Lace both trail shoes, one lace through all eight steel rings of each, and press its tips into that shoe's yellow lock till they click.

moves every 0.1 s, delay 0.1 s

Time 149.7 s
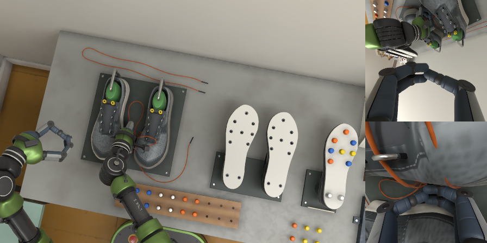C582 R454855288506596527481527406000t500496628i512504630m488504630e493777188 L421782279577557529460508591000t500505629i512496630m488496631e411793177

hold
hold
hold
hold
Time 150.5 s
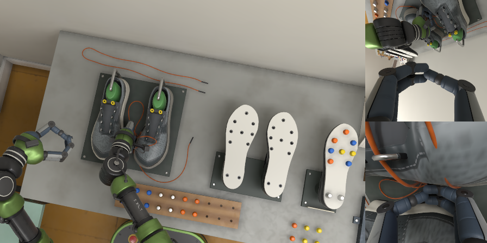C582 R454855288506596527481527406000t500496628i512504630m488504630e493777188 L422782279577557529460508591000t500505629i512496630m488496631e411793177

R500500499
R500501499
R500502499
R501502499
R501502499
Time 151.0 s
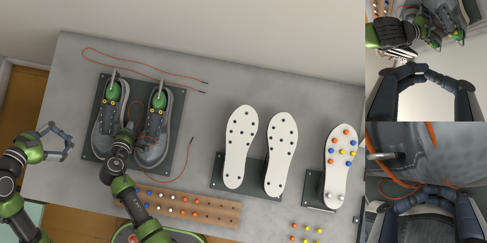C582 R454856288506596527481527406000t500496628i512504630m488504630e493777189 L422782279577557529460508591000t500505629i512496630m488496631e411793177

R501502499
R501499499
hold
hold
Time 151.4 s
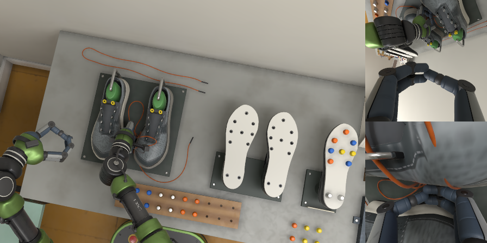C582 R454856288505596527481527406000t500496628i512503630m488503630e493777189 L422782278577557529460508591000t500505629i512496630m488496631e411793177

hold
hold
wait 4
R501499498
R499499493501498503500
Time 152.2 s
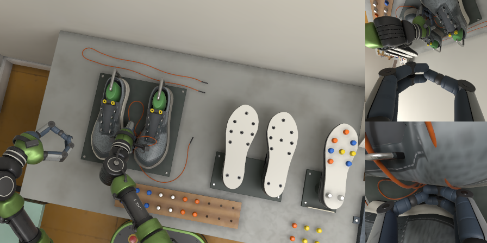C582 R454856288506596527481527406000t500496628i512503630m488503630e493777189 L422782279577557529460508591000t500505629i512496630m488496631e411793177

R498500486502496506500
R496501480502491509500
R494501476502488510500
R492501474503487509500
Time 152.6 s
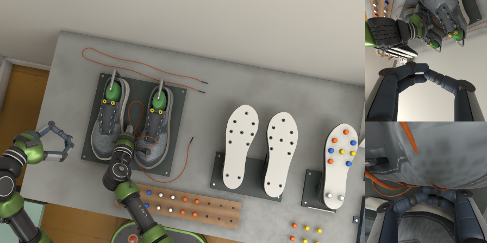C582 R452856282495596528487527405000t500495628i512502629m488504630e499783181 L422782278577557529460508591000t500505629i512496630m488496631e411793177

R491501473503489507500
R489501473504494505500t500501500i500500501m500499500
R488501473504499503500i500501501
R484502474504506502500t500501500
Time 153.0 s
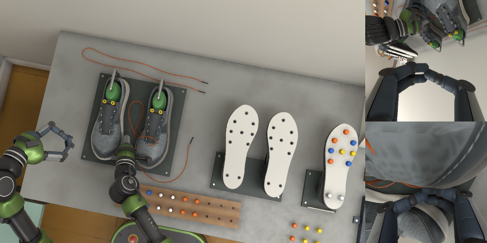C582 R449856274487594531493530405000t500495629i512501629m488502629e504788171 L422782279577557529460508591000t500505629i512496630m488496631e411793177

R482502475504512501500t500501499i500502501
R483502478504515500500
R485502482503515500500t500501499
R490502488502511500500
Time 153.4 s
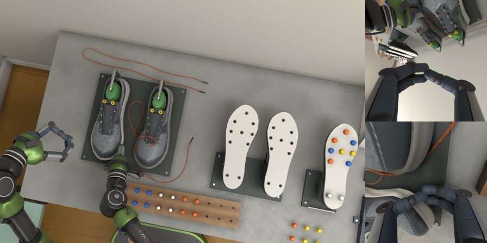C582 R443855267491593537479534408000t500494629i512501629m488503630e501788168 L422782278577557529460508591000t500505629i512496630m488496631e411793177

R495502493
hold
Rt500502499
Rt500503498i500499500m500498499
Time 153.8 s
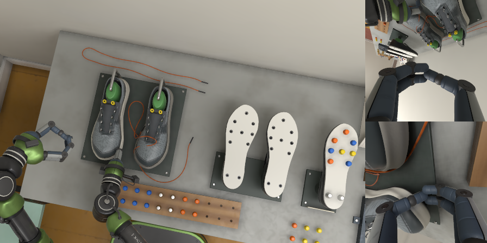C582 R442856265493592537475535410000t500494629i512502629m488503630e500787168 L422782279577557529460508591000t500505629i512496630m488496631e411793177

hold
Rt500503499
Rt500503499
R501499499
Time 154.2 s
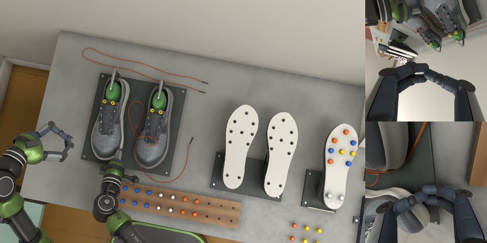C582 R442856265493592538474535410000t500495629i512502629m488503630e500787168 L422782278577557529460508591000t500505629i512496630m488496631e411793177

R501493499
R501486499t500502499i500500501m500499499
R500478500t500501500i500501500m500499500
R500474500m500499500
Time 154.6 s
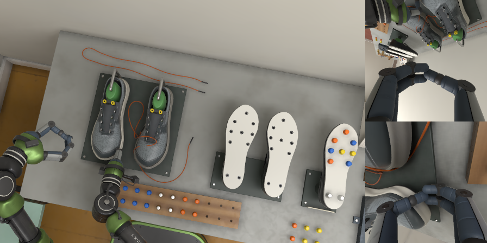C582 R442852265493592538474535410000t500495629i512503630m488503630e500788168 L422782279577557529460508591000t500505629i512496630m488496631e411793177

R501474499m500499500
R501476499
R501483499i500499500m500500499
hold
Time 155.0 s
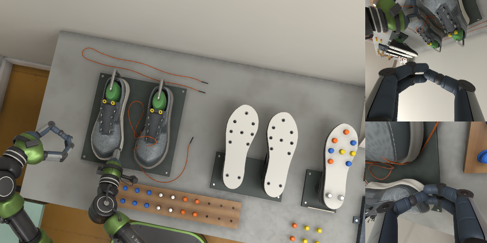C582 R442844265493592538474535410000t500495629i512504630m488504631e501788167 L422782278577557529460508591000t500505629i512496630m488496631e411793177

hold
Rm500499500
hold
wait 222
R501493498 L508504499494495491500t500501500i500500499
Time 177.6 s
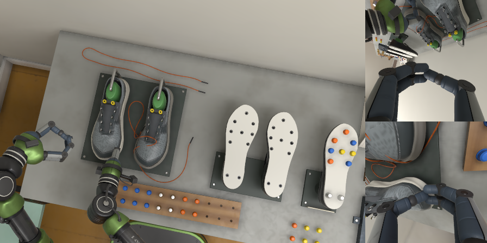C582 R442843265493592538474535410000t500495629i512504630m488504631e501788167 L422782279577557529460508591000t500505629i512496630m488496631e411793177

R501487497 L515509499488490482500t500504500i500496500m500496500
R502480496 L520513498482486476500t500508500i500492500m500492500
R504477496500500501500 L521513498481485475500t500509500i500491500m500491500
R509475495500501502500 L522513498480484475500
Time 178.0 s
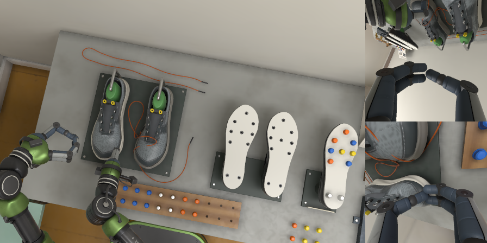C582 R442838265492592538474535410000t500495629i512504630m488504631e502789166 L427785279585543531453533582004t500511629i512490630m488490631e412793173

R516474495500502504500 L523514499480484475500
R523474495500503506500 L523514498480484475500
R529476496501503507500 L524514498480484475500
R534478495501504508500 L525514498479484476500
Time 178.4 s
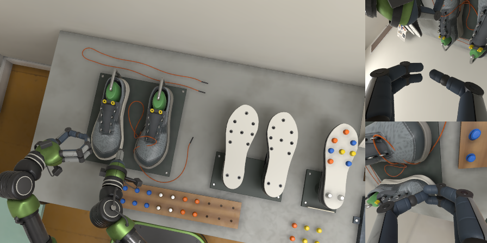C582 R449829263488592538470533411000t500495629i512504630m488504631e507791162 L435790279588524540455565561011t500515629i512487630m488487631e414794167

R536480495501504509500 L526514498479484476500
R537481495501504509500 L526515498478483477500
R536481495501504509500 L526515498478483477500
R536481495501504509500 L527515498478483478500
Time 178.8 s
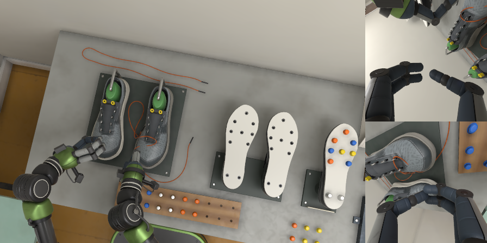C582 R461823262480590539462530412000t500495629i512504630m488504631e515793156 L444795279584511553467588533011t500515629i512487630m488487631e415794161

R537482495501504509500 L528516498477483478500
R537482495501504509500 L529517498476483479500
R537482496501505509500 L529516498476483479500
R536481496501505509500 L530516498476483480500
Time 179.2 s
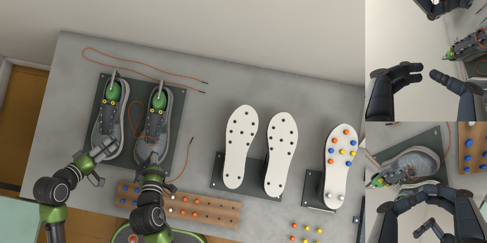C582 R473817261472587541455526415000t500495629i512504630m488504631e521794149 L453800279574507567489599503011t500515629i512487630m488487631e415793156

R536482495501504509500 L531516498476482480500
R536481495501504509500 L532517498476482481500
R537482495501504509500 L532517498475482481500
R537482495501504509500 L532517498475482482500
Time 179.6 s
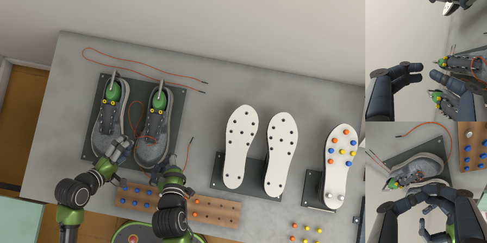C582 R486810260465583543448521417000t500495629i512504630m488504631e523794144 L464806279560511579515596475011t500515629i512487630m488487631e413793155

R536482495501504509500 L532516499474481483500
R536481495501504509500 L533516499475481484500
R536481496501505508500 L533516499474480484500
R536482496501505509500 L533517499474480484500
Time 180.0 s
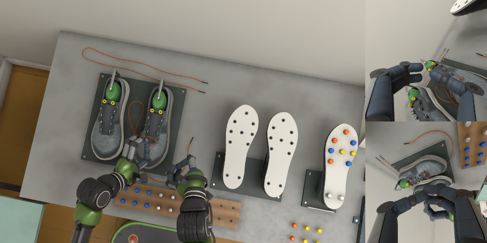C582 R498804259458578546442516420000t500495629i512504630m488504631e524794140 L475813280545525586541579455011t500515629i512487630m488487631e413794159

R536482495501505509500 L533516500474479485500
R536482495501504509500 L532516499475479486500
R536482495501504509500 L531515499475479486500
R536482495501504509500 L531515499475478486500
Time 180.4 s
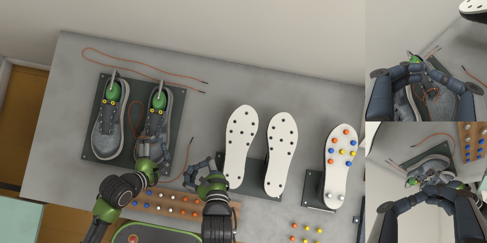C582 R511798258452573549436510423000t500495629i512504630m488504631e523794138 L486819280529544585566555449011t500515629i512487630m488487631e416794167

R536482495501504509500 L530515500474478487500
R535481495501504508500 L530515500474477488500
R535482495501504508500 L528514501475477489500
R535482495501504508500 L526514501475476490500
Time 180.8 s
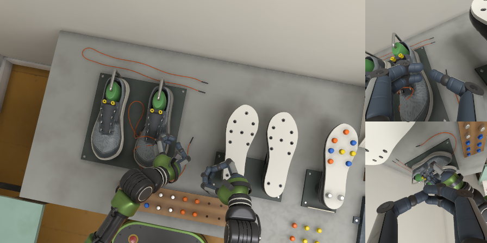C582 R523792257447567552432504427000t500495629i512504630m488504631e522794140 L496825281516565575585529457011t500515629i512487630m488487631e423793176

R534482495501504509500 L523515501475476491500
R532483496501504508500 L520516500475475492500
R528485496501504507500 L517517500475475493500
R524487497501503506500 L514517501476474494500
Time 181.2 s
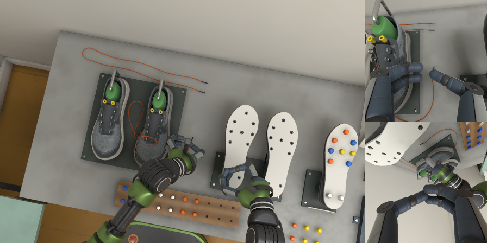C582 R534786256443561555429497430000t500495629i512504630m488504631e523794144 L503831281504583555597510478011t500515629i512487630m488487631e431790186

R521489496500503505500 L511518501476474495500
R518490497500502505500 L508519502476474495500
R515491497500502504500 L506521501476474496500
R509494498 L503521502476473497500
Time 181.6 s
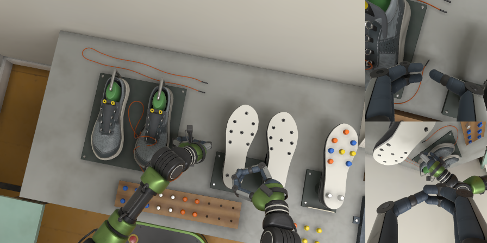C582 R541782256441558557427493432000t500495629i512504630m488504631e525794147 L507838281496595530600502508011t500515629i512487630m488487631e438786195

L501522502476473497500
L500522502476473497500
R499499499 L499522501478475497500
L499515501484482498500
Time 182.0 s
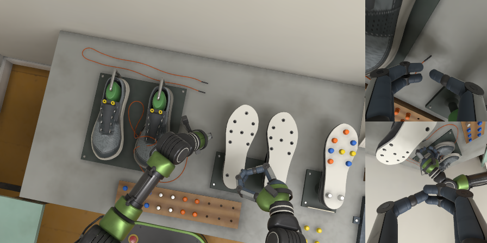C582 R542782255441557557427492432000t500495629i512504630m488504631e525794148 L507846281495600500592505538011t500515629i512487630m488487631e443780205

hold
hold
hold
hold
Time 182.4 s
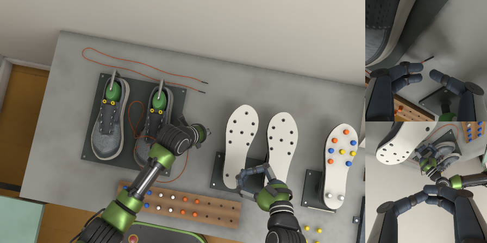C582 R542782255441557557427492432000t500495629i512504630m488504631e525794148 L507848281496600492589507545011t500515629i512487630m488487631e444778208

L499499499
hold
R498500500 L498500500
L497500500
hold
L498499499
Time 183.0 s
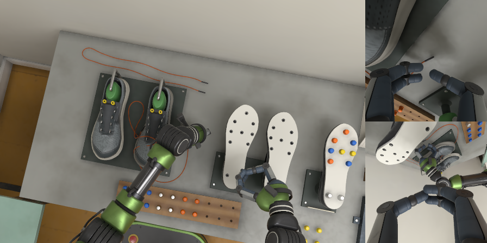C582 R542782256441557557427492432000t500495629i512504630m488504631e525794147 L507848281496600492589507545011t500515629i512487630m488487631e444778207

R499499499
hold
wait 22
L499506498
L498513497
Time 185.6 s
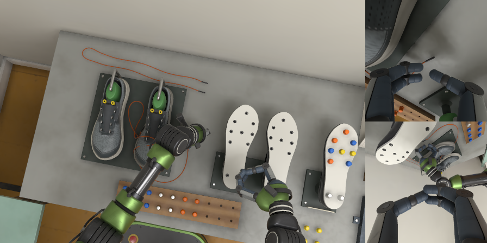C582 R542782255441557557427492432000t500495629i512504630m488504631e525794148 L507849281496600492589507545011t500515629i512487630m488487631e444778207

L498520496500499501500
L497521496
L498519497
L498515498
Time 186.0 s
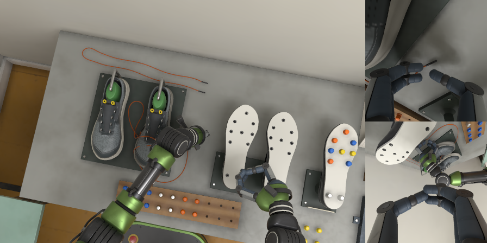C582 R542782256441557557427492432000t500495629i512504630m488504631e525794148 L506856280495600492589508546011t500515629i512487630m488487631e445778208

L499509499
hold
hold
Lt500500501
hold
